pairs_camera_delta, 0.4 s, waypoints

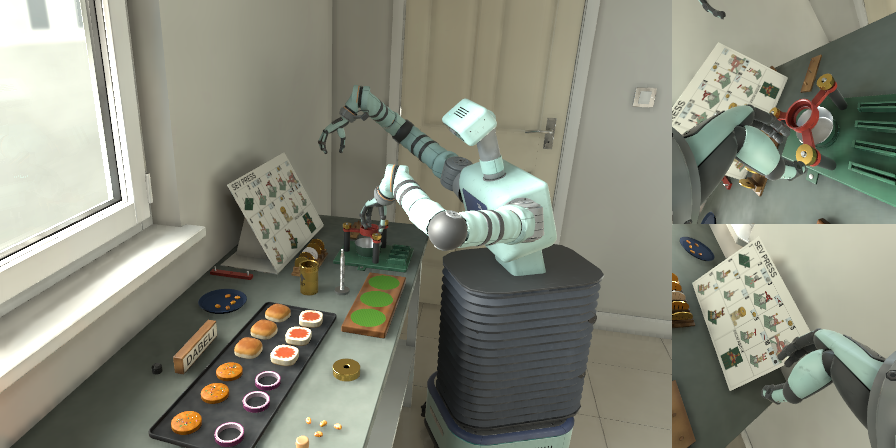R -10 -256 1895, 0 93 36, -98 6 -16, 40, tips 13 13 105, 18 66 106, 3 66 105. L 116 9 1656, -1 93 36, 62 29 -73, 41, tips 13 -13 104, 18 -66 106, 3 -66 106. Base. Camera 1531, 1 -93 -36

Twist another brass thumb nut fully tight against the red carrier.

R: position x=+0 y=+0 z=+1 thumb thumb_x=+0 thumb_y=+0 thumb_z=+0 index index_x=+0 index_y=+0 index_z=+0 middle middle_x=+0 middle_y=-1 middle_z=+0 | L: position x=+40 y=-48 z=+108 rotation rx=+0.4 ry=-20.0 rz=-7.9 thumb thumb_x=+1 thumb_y=+0 thumb_z=+0 index index_x=-1 index_y=-1 index_z=+0 middle middle_x=+0 middle_y=+0 middle_z=+0 | base forward=+0 left=+0 turn_left=+0.0
